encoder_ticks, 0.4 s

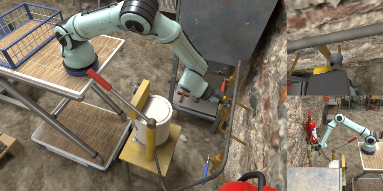R joints 15 57 31 98 18 -40 -38, 985 -45 956, 90 3 -43, 3 -100 0, 40. Camera 860 -688 1649, -25 61 -75, 93 38 -1
2221,2701,2402,3167,2258,1589,1620,40

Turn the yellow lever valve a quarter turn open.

2251,2683,2406,3201,2244,1588,1632,40
